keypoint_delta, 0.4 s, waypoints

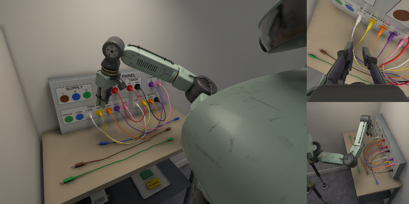R -196 331 619, -26 96 15, 49 0 87, 22. Base. Camera 529, 3 46 89, 100 -7 0

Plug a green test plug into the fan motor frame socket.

R477561407512501459471502470 B500500500
